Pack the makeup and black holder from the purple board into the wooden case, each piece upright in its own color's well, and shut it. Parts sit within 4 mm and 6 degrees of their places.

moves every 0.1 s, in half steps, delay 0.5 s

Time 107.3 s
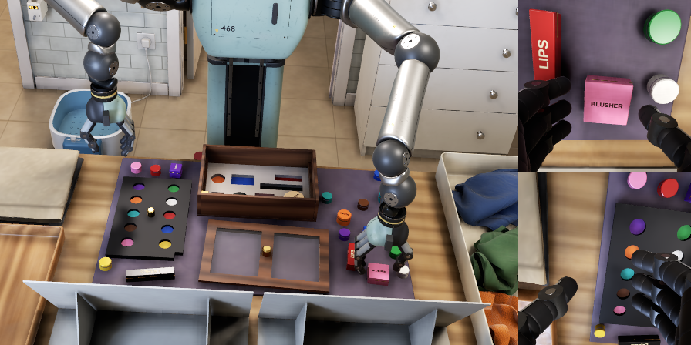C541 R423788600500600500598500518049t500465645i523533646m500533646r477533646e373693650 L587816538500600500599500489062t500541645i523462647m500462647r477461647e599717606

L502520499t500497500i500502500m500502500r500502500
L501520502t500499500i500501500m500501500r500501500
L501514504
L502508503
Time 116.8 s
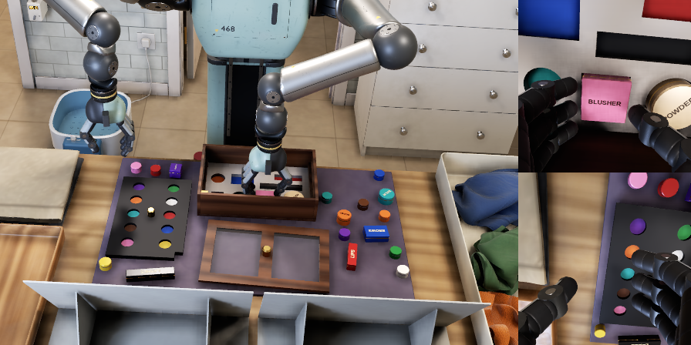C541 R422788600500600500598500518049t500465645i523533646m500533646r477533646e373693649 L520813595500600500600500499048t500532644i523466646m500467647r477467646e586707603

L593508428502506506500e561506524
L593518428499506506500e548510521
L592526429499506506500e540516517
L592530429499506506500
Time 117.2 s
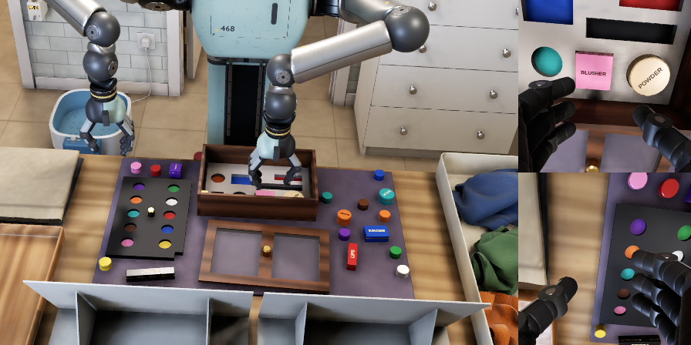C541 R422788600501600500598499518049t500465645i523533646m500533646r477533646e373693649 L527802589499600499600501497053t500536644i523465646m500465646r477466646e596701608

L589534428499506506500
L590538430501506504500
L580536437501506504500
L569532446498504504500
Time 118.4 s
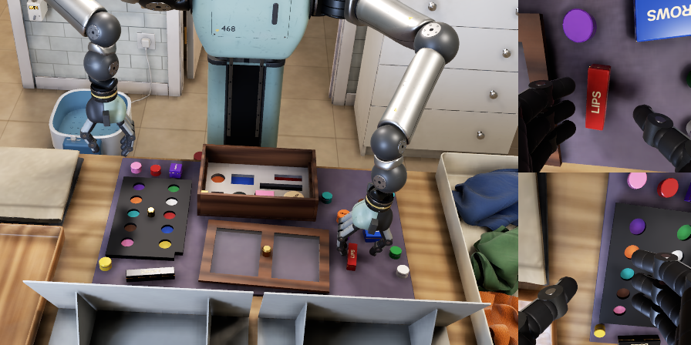C541 R423788600500600500598500518049t500465645i523533646m500533646r477533646e373693650 L577817549487599502598513487053t500536644i523465646m500465646r477466646e610714612

L498498501
L497498502
hold
hold
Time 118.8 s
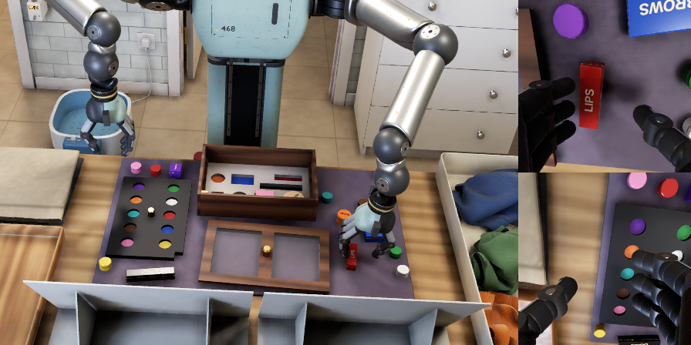C541 R423788600500600500598500518049t500465645i523533646m500533646r477533646e373693650 L578818549488599502598512487053t500536644i523465646m500465646r477466646e610714612

hold
Lt500484501i500495500m500496500r500495500
Lt500485501
Lt500484501i500496500
Lt500483499
Lt500483498
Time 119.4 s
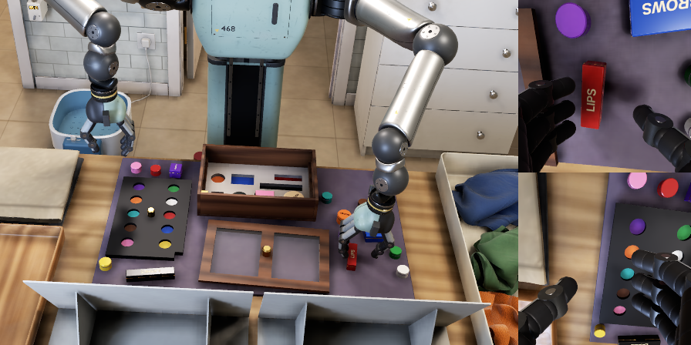C541 R423788600500600500598500518049t500465645i523533646m500533646r477533646e373693649 L577818549488599502598512487053t500536644i523465646m500465646r477466646e609714612

hold
hold
hold
hold
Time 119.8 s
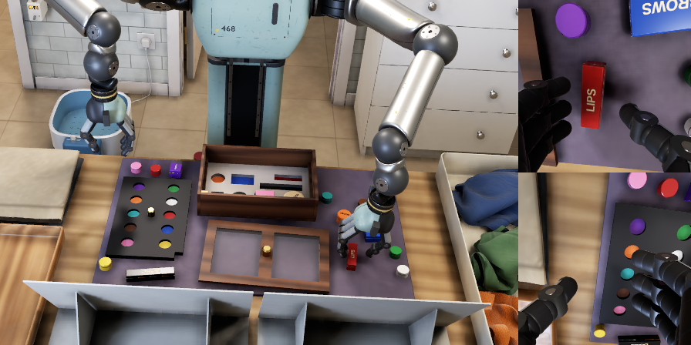C541 R423788600500600500598500518049t500465645i523533646m500533646r477533646e373693649 L577818549488599502598512487040t500519646i523461646m500461646r477461646e609714612

L501506504
L501514504500502500500
L501520504
L500522503
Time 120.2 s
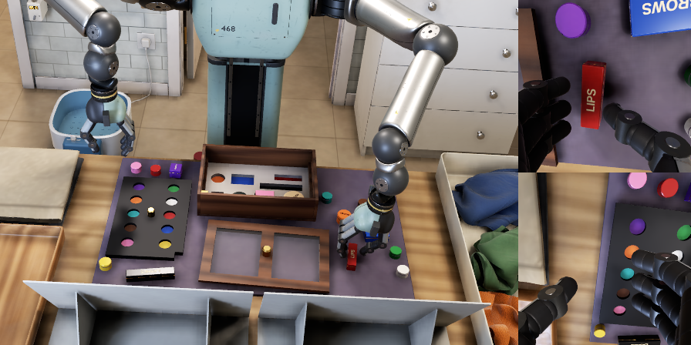C541 R423788600500600500598500518049t500465645i523533646m500533646r477533646e373693649 L577818549488599502598512487028t500507644i523461646m500461646r477461646e609714612

L500518503
L501512502
L501506502
hold
hold
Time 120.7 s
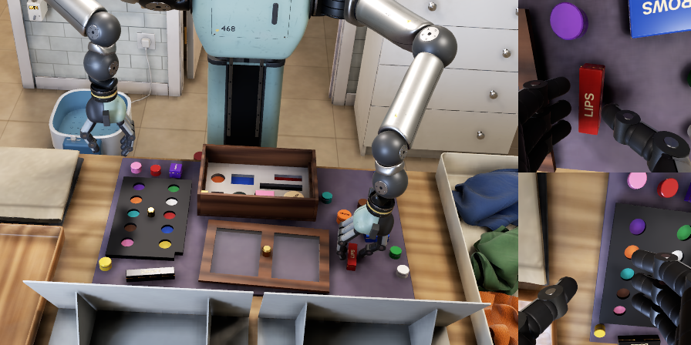C541 R423788600500600500598500518049t500465645i523533646m500533646r477533646e373693649 L577821549488599502598512486027t500506644i523461646m500461646r477461646e609716612

hold
Lt500493496i500506500m500506500r500506500
hold
hold
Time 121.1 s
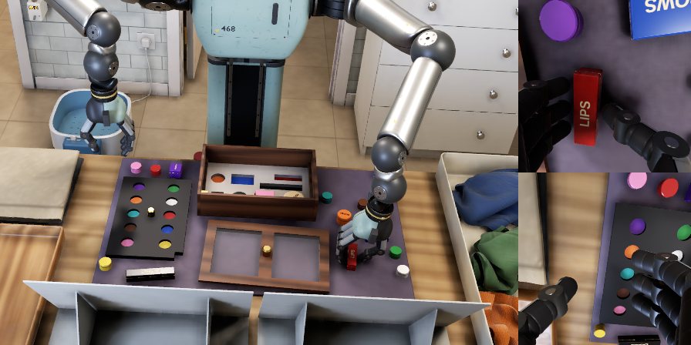C541 R423788600500600500598500518049t500465645i523533646m500533646r477533646e373693649 L577824549488599502598512486027t500506644i523461646m500461646r477461646e609718611

Lt500497498i500503500
Lt500496497i500503500m500503500r500503500
Lt500495497i500504500m500505500r500505500
Li500506500m500506500r500506500
Li500507500m500507500r500507500
Lt500495499
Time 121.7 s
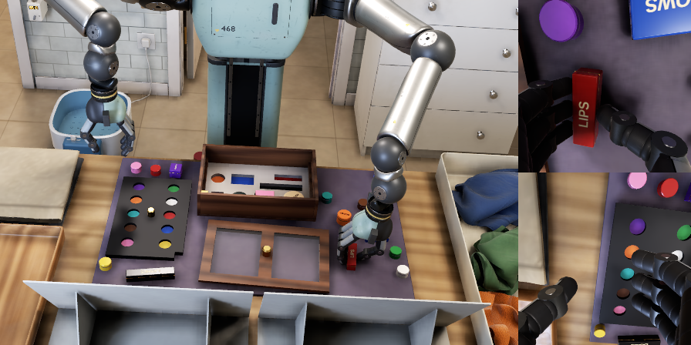C541 R423788600500600500598500518049t500465645i523533646m500533646r477533646e373693649 L577824549488599502598512486018t500501641i523465647m500466647r477466647e609718611

Lt500495499i500507499m500507499r500507499
hold
hold
hold
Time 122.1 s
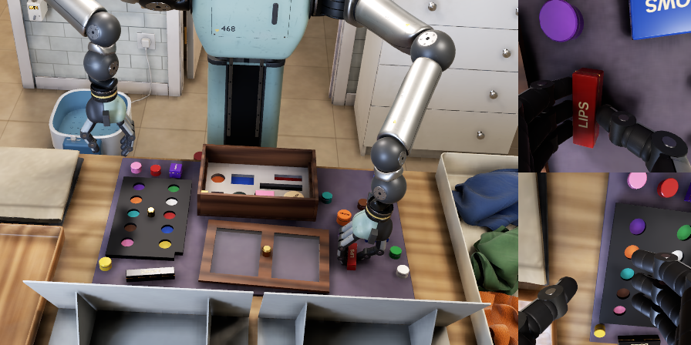C541 R423788600500600500598500518049t500465645i523533646m500533646r477533646e373693649 L577824549488599502598512486016t500501640i523467647m500467647r477467647e609718611

hold
L499474506499502498500
L495446514499506498500
L483428530498520501500
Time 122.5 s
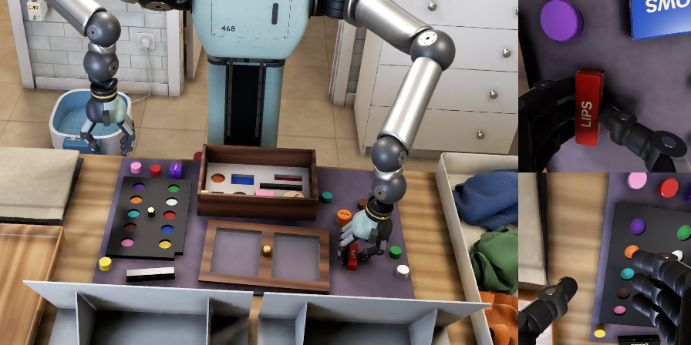C541 R423788600500600500598500518049t500465645i523533646m500533646r477533646e373693649 L577824549488599502598512486016t500503642i523469647m500469647r477469647e609718611

L470428553500532500500
L460436567500540500500
L458450571500544500500e509460516
L457462572501546502500e501462512
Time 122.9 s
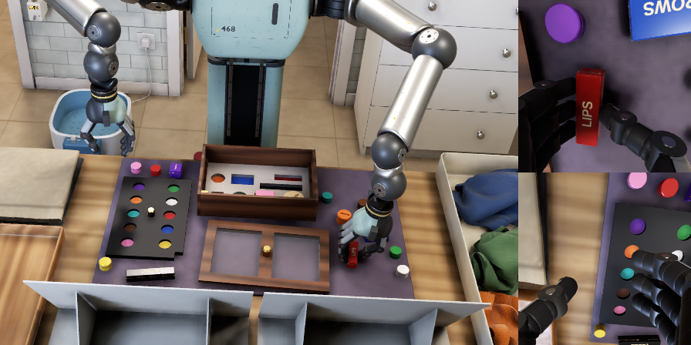C541 R423788599500600500598500518049t500465645i523533646m500533646r477533646e373693649 L577820550488599502598512485016t500503642i523469647m500469647r477469647e609716612

L456470575501548502500
L455476576501548502500
L454480575500546500500
L454484575500546500500
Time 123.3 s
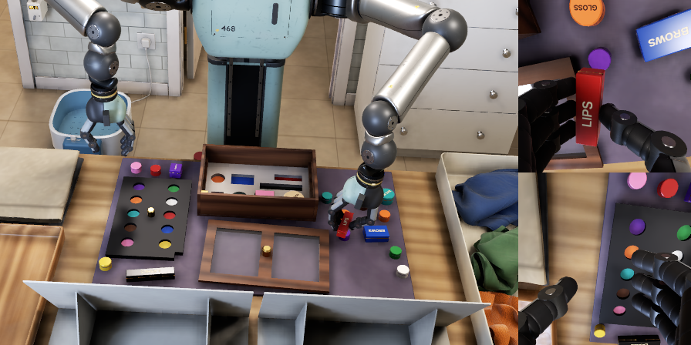C541 R423787600500600500598500518049t500465645i523533646m500533646r477533646e373693649 L568805563489599504590511457016t500503642i523469647m500469647r477469647e615705617

L455488574500546500500
L456494575503546500500
L456498575503546500500e472486486
L455506576501548502500e468484484
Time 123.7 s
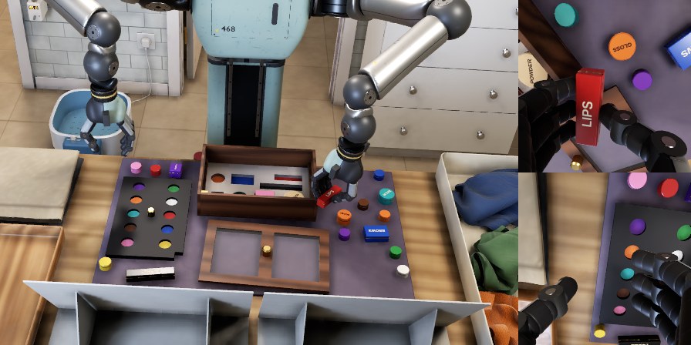C541 R423787600500600500598500518049t500465645i523533646m500533646r477533646e373693649 L558800579491599508569512428016t500503642i523469647m500469647r477469647e615699620

L455512574500548500500e463494478
L455526574500546500500e458506471
L459538568501542502500
L471554552501530502500
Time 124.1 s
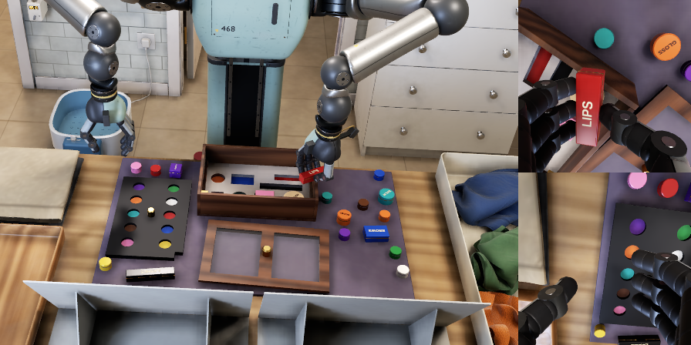C541 R423787600500600500598500518049t500465645i523533646m500533646r477533646e373693649 L548799595495599511540512409016t500503642i523469647m500469647r477469647e611696618

L483564530501516502500
L494564515501508502500
L501550504498502501500
L501528502
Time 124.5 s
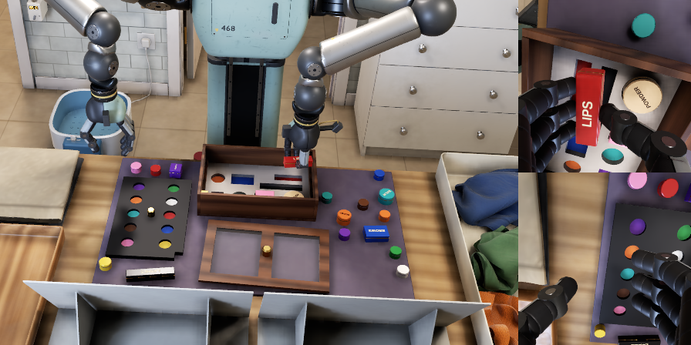C541 R423788600500600500598500518049t500465645i523533646m500533646r477533646e373693649 L539803609499599512510512401016t500503642i523469647m500469647r477469647e605695614

hold
hold
hold
hold
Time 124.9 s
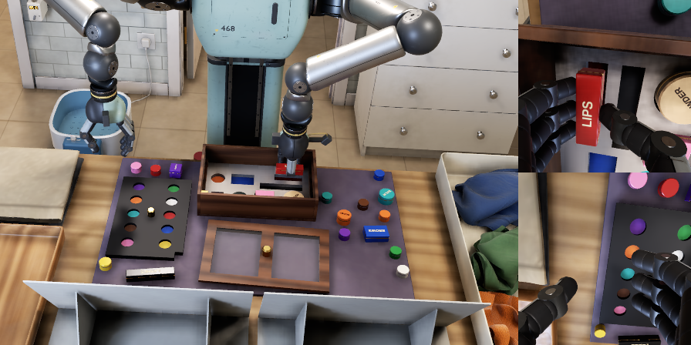C541 R423788599500600500598500518049t500465645i523533646m500533646r477533646e373693649 L536818614500599512499512401016t500503642i523469647m500469647r477469647e597706607

hold
L503500500
hold
L504498502
hold
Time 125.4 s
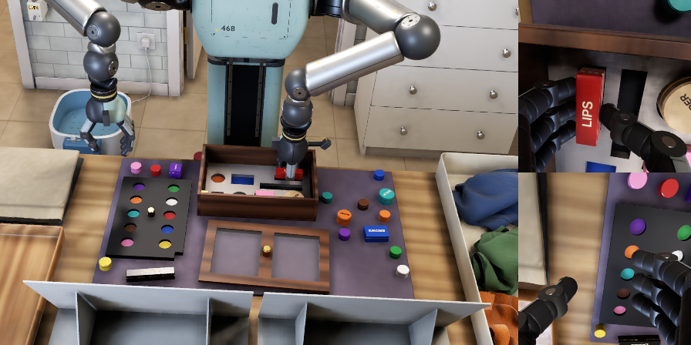C541 R423788600500600500598500518049t500465645i523533646m500533646r477533646e373693649 L536819614500599512499512401016t500503642i523469647m500469647r477469647e597707607

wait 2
L501500504
L499502506500502500500
L499504506
L500504503
L501504502
L501506502
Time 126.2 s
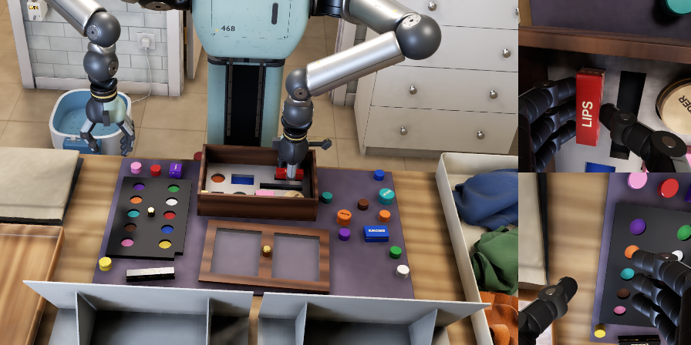C541 R423788600500600500598500518049t500465645i523533646m500533646r477533646e373693649 L536819614500599512499512401016t500503642i523469647m500469647r477469647e598707607

L501508502
L501506502
hold
L502502503t500494494i500497499m500497499r500497499
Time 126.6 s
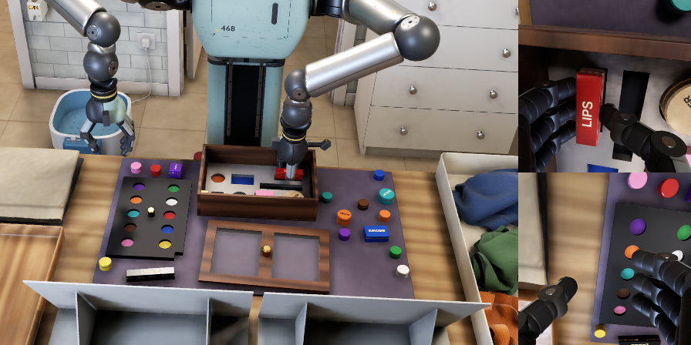C541 R423788600500600500598500518049t500465645i523533646m500533646r477533646e373693649 L536820615500599512498512401016t500503642i523469647m500469647r477469647e597707607

Lt500493493i500496499m500496499r500496499
Lt500492492i500496499m500496499r500496499
Lt500501499i500493499m500493499r500493499
Lt500509505i500494499m500493499r500493499
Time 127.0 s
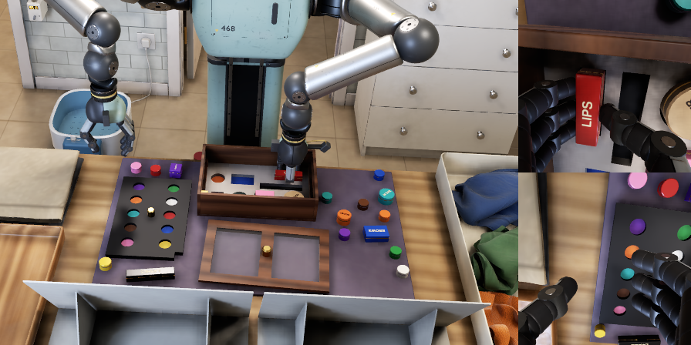C541 R423788600500600500598500518049t500465645i523533646m500533646r477533646e373693649 L536821615500599512498512401016t500503642i523469647m500469647r477469647e597708607

Lt500515509i500495500m500495500r500496500
Lt500513509i500501501m500501501r500501501
Lt500507505i500504501m500505501r500505501
Lt500507505i500507501m500508501r500508501
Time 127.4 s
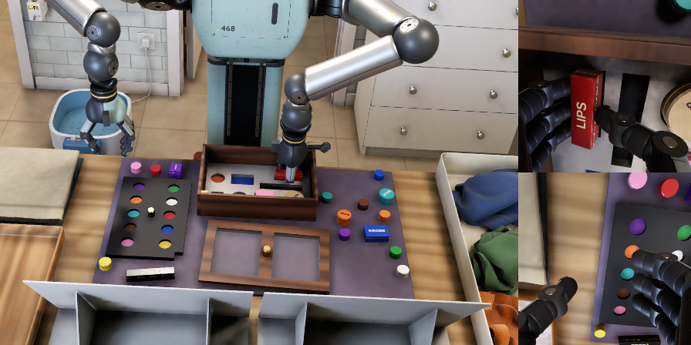C541 R423788599500600500598500518049t500465645i523533646m500533646r477533646e373693649 L536821615500599512498512401017t500498637i523463646m500463646r477463646e597709607

Lt500506504i500504501m500505501r500504501
Lt500505503i500501500m500501500r500501500
Lt500505502m500498500r500498500
Lt500505501
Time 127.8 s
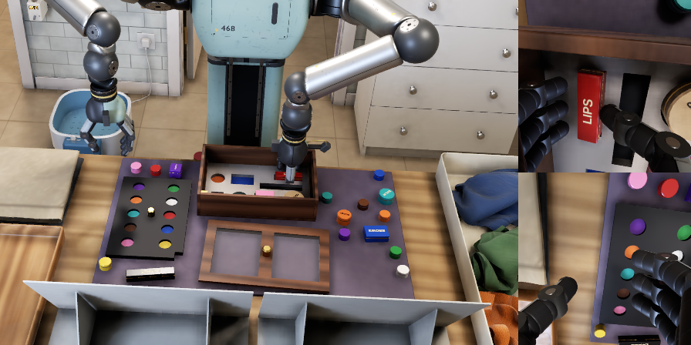C541 R423787600500600500598500518049t500465645i523533646m500533646r477533646e373693649 L536821615500599512498512401028t500506643i523460646m500460646r477460646e597708607

Lt500504500i500499500
Lt500504500
Lt500503500
L502500503t500521503i500512500m500512500r500512500
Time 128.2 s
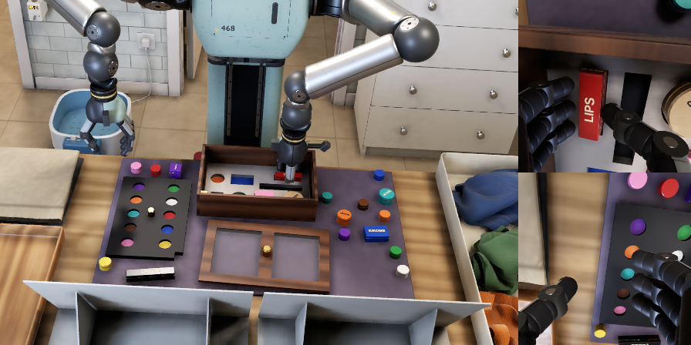C541 R422788600501600500598500518049t500465645i523533646m500533646r477533646e373693649 L536821615500599512498512401023t500506644i523464647m500465647r477465647e597708607

L502478503t500529503i500509500m500508500r500508500e501480504
L504452499t500534502i500503500m500503500r500503500e508462511
L510434490498502501500i500495500m500495500r500495500e520452520
L523428480497504500500i500490500m500491500r500491500e530452527
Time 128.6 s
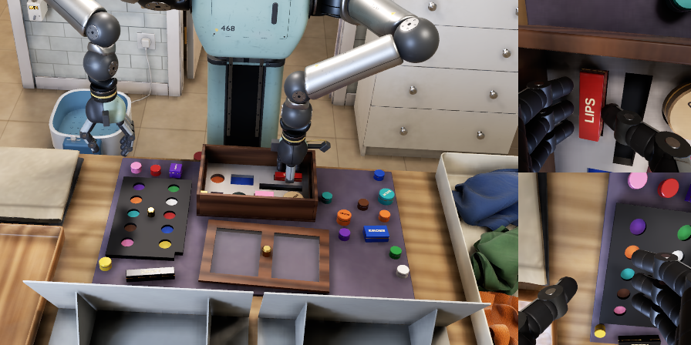C541 R422788600500600500598500518049t500465645i523533646m500533646r477533646e373693649 L536821615500599512498512401025t500506642i523463647m500464647r477464647e597708607

L541440462497510500500t500508500i500489500m500489500r500489500e540458533
L558456441496514501500t500504500e545468536
L572478426493518500500e548482534
L582496419493520500500e544496529
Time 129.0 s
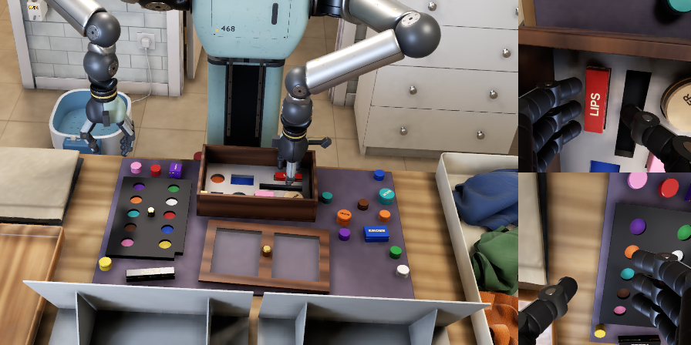C541 R423788599500600500598500518049t500465645i523533646m500533646r477533646e373693649 L536816615500599512498512401040t500529645i523471647m500471647r477471647e597704608

L582516419493520500500e543518520
L576528421491518502500e540540513
L567542432491516502500e533546508
L555548446493514500500e523556500
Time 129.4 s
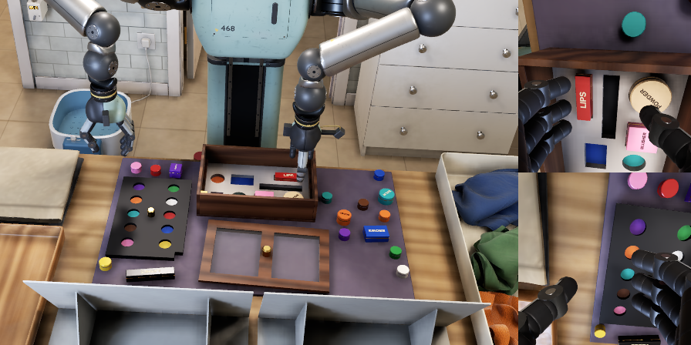C541 R422788600501600500598499518049t500465645i523533646m500533646r477533646e373693649 L546803604500600509490509401065t500543645i523459647m500459647r477459647e609694617

L535548466496510501500
L516540485
L506522495
hold
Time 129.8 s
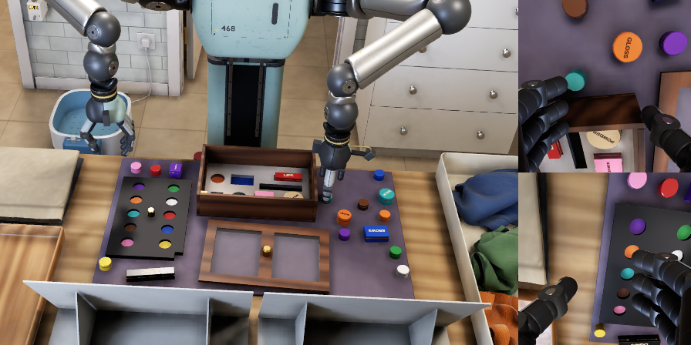C541 R423787600500600500598500518049t500465645i523533646m500533646r477533646e373693649 L561806589500600504477504403067t500543645i523459647m500459647r477458647e616698620

L500500503
hold
hold
hold
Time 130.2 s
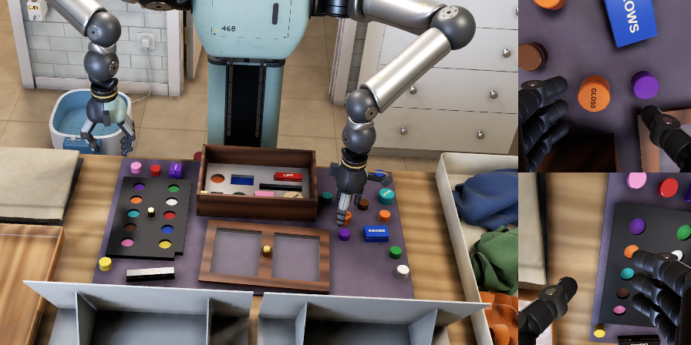C541 R423788600500600500598500518049t500465645i523533646m500533646r477533646e373693649 L570816580500600501470501405067t500543645i523459647m500458647r477458647e619708620

L500498503
hold
L500498503
hold
hold
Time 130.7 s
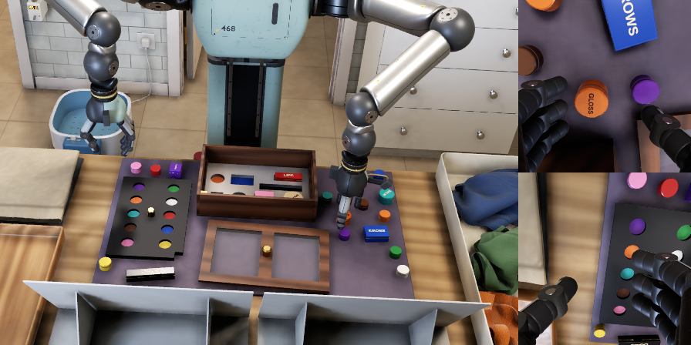C541 R423788600500600500598500518049t500465645i523533646m500533646r477533646e373693649 L570817580500600501470501405067t500543645i523459647m500458647r477458647e619708620

Lt500481501i500497500m500497500r500497500
Lt500482502
Lt500482501
Lt500484499
Lt500488499
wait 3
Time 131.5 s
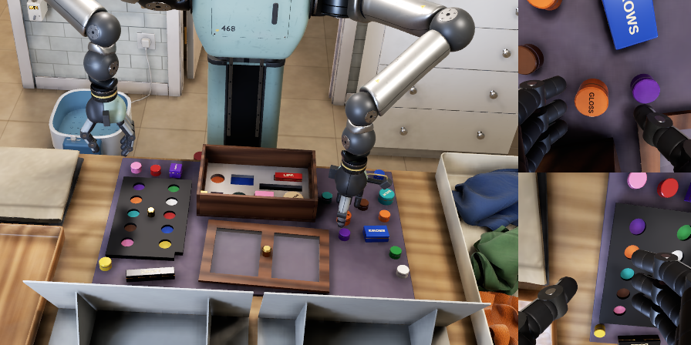C541 R423788600500600500598500518049t500465645i523533646m500533646r477533646e373693649 L570817580500600501470501405056t500530646i523456647m500456647r477456647e619708620

hold
L498506501
L498512501
L500516503
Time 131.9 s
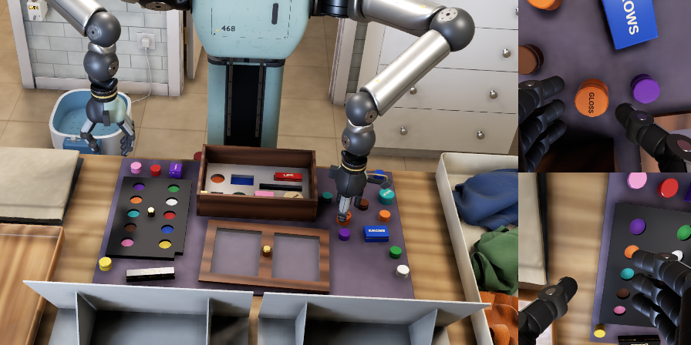C541 R423788600500600500598500518049t500465645i523533646m500533646r477533646e373693649 L570817580500600501470501405044t500518645i523456647m500456647r477456647e619708620

L500518503
L500514500
L501510502
hold
L500502503
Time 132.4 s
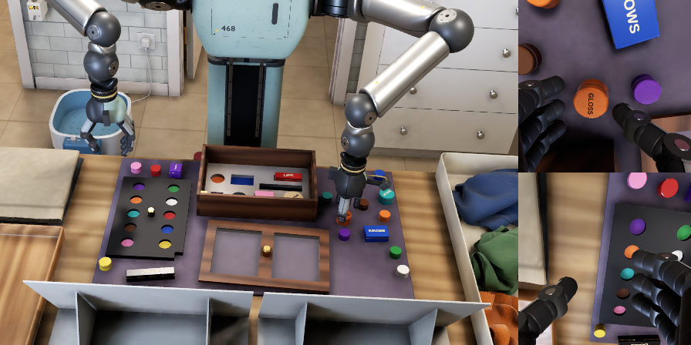C541 R423788600500600500598500518049t500465645i523533646m500533646r477533646e373693649 L569819580500600501470501405043t500516645i523456647m500456647r477456647e619709619

hold
hold
L501498502t500493500i500506500m500506500r500506500
hold
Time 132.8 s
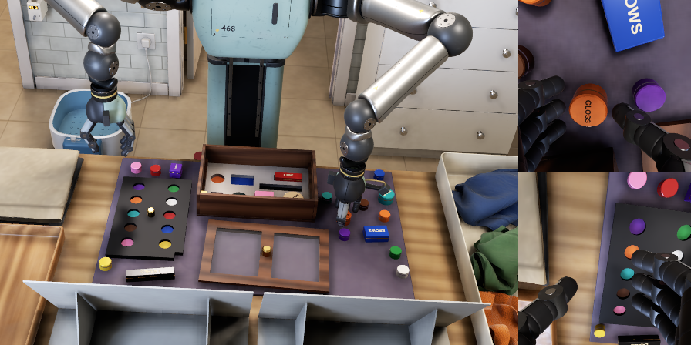C541 R423788600500600500598500518049t500465645i523533646m500533646r477533646e373693649 L569822580500600501470501405043t500516645i523456647m500456647r477456647e618711619

hold
hold
Lm500503499
Lt500497499m500505499
Lt500496498m500507498
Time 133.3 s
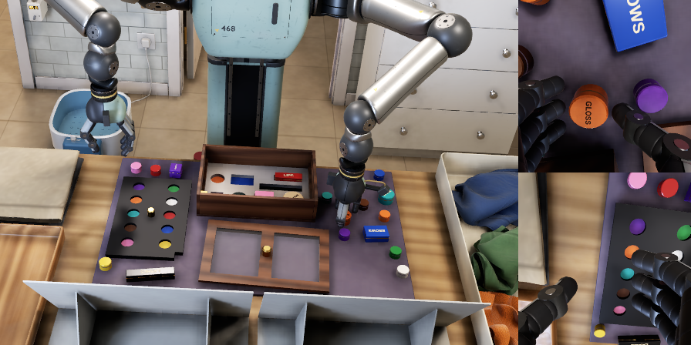C541 R423788600500600500598500518049t500465645i523533646m500533646r477533646e373693649 L569822580500600501470501405041t500515645i523457647m500457647r477457647e618711619

Lm500508499
Lt500495497
Lt500495497m500509499
hold
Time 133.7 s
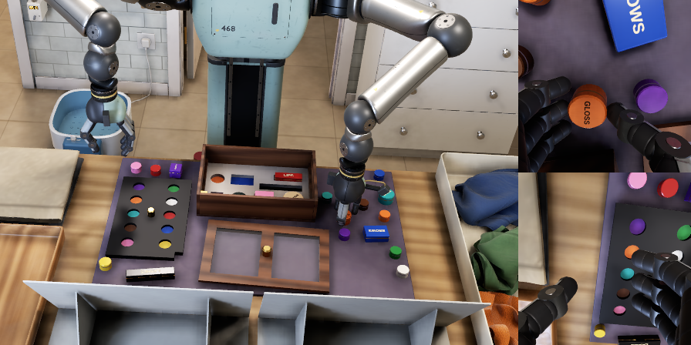C541 R423788600500600500598500518049t500465645i523533646m500533646r477533646e373693649 L569822580500600501470501405032t500511645i523461647m500461647r477461647e618711619

hold
L501470502
L500442503
L489428506
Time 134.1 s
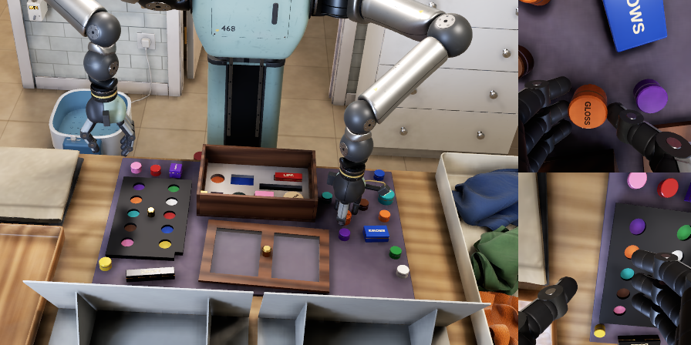C541 R423788600500600500598500518049t500465645i523533646m500533646r477533646e373693649 L569822580500600501470501405031t500510645i523462647m500461646r477461647e618711619

L477426512
L448432521499500498500e477460492
L420442533e456462478
L401456542e444470469
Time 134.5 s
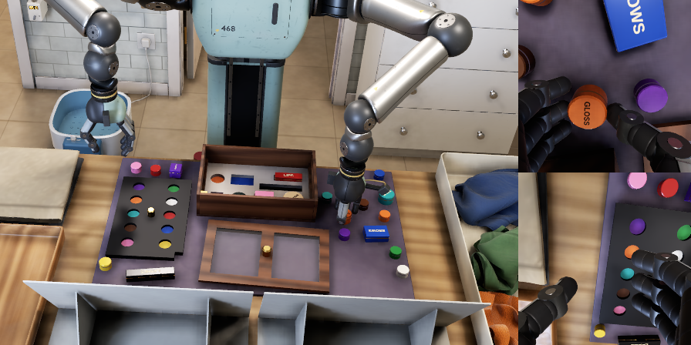C541 R423788599500600500598500518049t500465645i523533646m500533646r477533646e373693649 L569818580500600501470501405030t500510644i523462647m500461646r477461647e619708620

L395470544e432480463
L391482544e424488459
L388488547e416494458
L389496548e408498461
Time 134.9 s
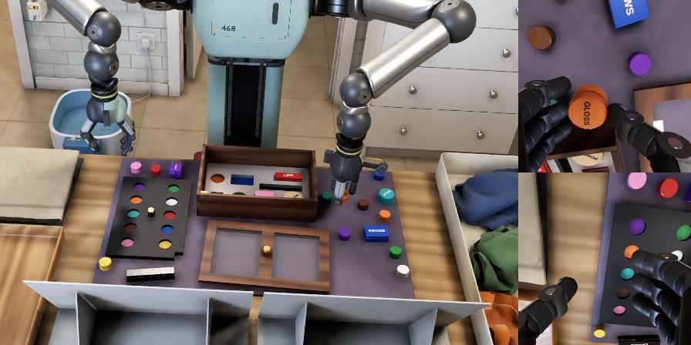C541 R423787600500600500598500518049t500465645i523533646m500533646r477533646e373693649 L561803583500600500470500405030t500510644i523462647m500461646r477461647e615700619

L389502548e402504463
L392510546e399510468
L394516545
L395526546
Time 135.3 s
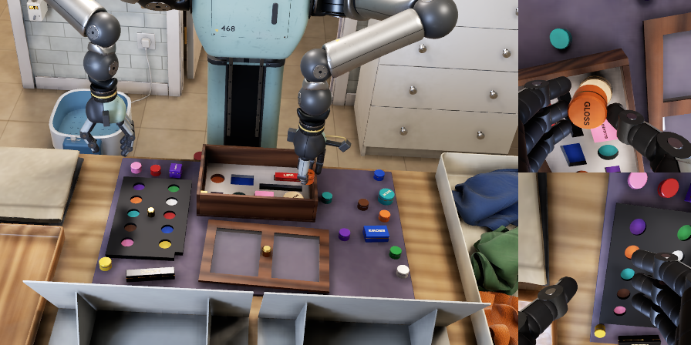C541 R423788600500600500598500518049t500465645i523533646m500533646r477533646e373693649 L537797592501600500470500405030t500510644i523462647m500461646r477461647e599696611

L398534544
L413550538
L433558530500502503500
L462556519
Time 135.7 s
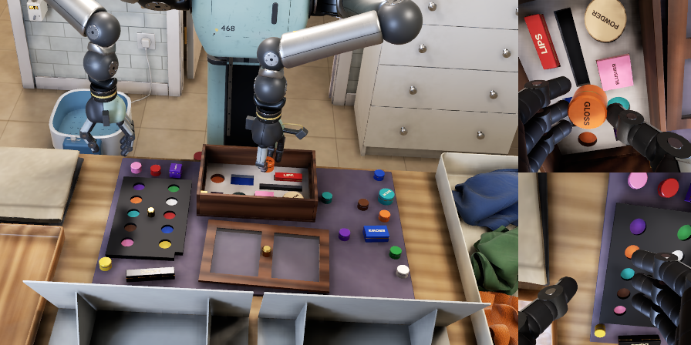C541 R422788600500600500598500518049t500465645i523533646m500533646r477533646e373693649 L513799602501600500470500405030t500510644i523462647m500461646r477461647e576698604

L486546508
L500528503
L504508502500500500500
hold
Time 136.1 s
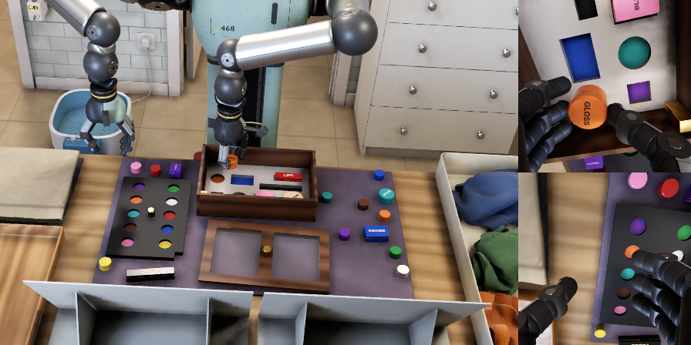C541 R422788600500600500598500518049t500465645i523533646m500533646r477533646e373693649 L493806609501600500470501405030t500510644i523462647m500461646r477461647e559704601

hold
hold
hold
hold
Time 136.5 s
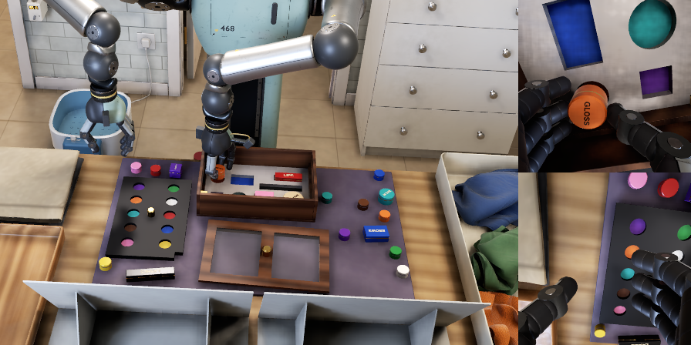C541 R423788599500600500598500518049t500465645i523533646m500533646r477533646e373693649 L488817611500600500469500405030t500510644i523462647m500461646r477462647e552711601

hold
hold
L501500502
L498502501
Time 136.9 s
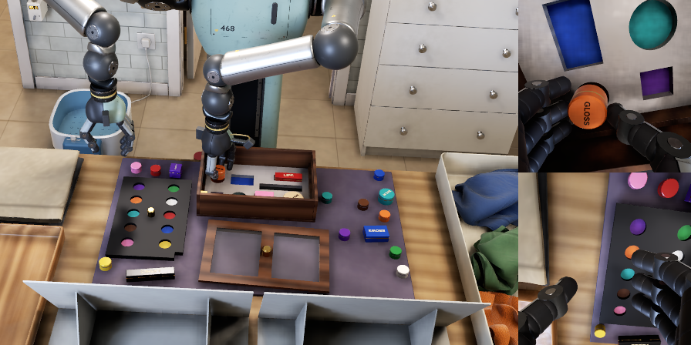C541 R422788600500600500598500518049t500465645i523533646m500533646r477533646e373693649 L488817611500600500469500405030t500510644i523462647m500461646r477462647e552711601

L498506501
L501508502
L501510502
L501510502
L501510502
L503508500
L504506502
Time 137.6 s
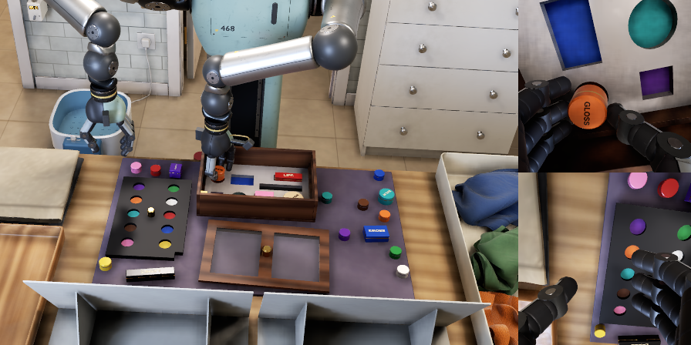C541 R422788600500600500598500518049t500465645i523533646m500533646r477533646e373693649 L488818611500600500469500405030t500510644i523462647m500461646r477462647e552712601

hold
Lt500500501m500501500
L501500502t500500502i500501499m500502501r500501499
Lt500504501i500496500m500497501r500496500
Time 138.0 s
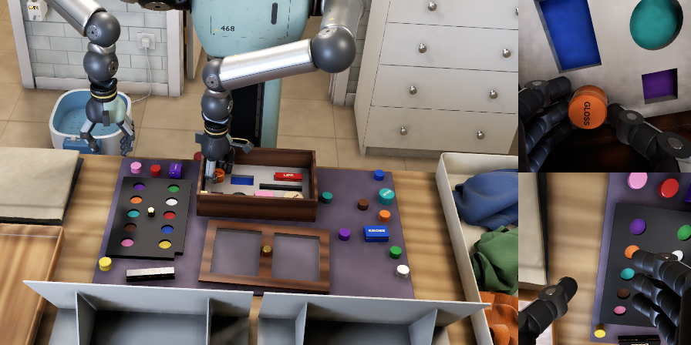C541 R422788600500600500598500518049t500465645i523533646m500533646r477533646e373693649 L487820611500600500469500405030t500510644i523462647m500461646r477462647e551714601

Lt500507500m500496500r500496500
Lt500510499m500495499
Lt500511499i500499500m500498499r500499500
Lt500509498m500500499
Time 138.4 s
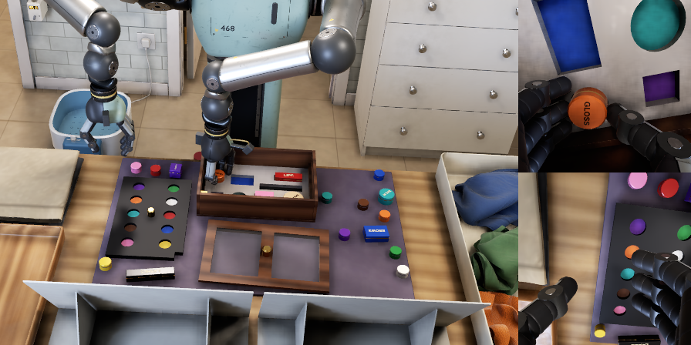C541 R422788600500600500598500518049t500465645i523533646m500533646r477533646e373693649 L488821611500600500469500405031t500510644i523462647m500461646r477462647e551714601

Lt500501499m500502500
Lt500495500
Lt500493501i500500501r500499501
hold
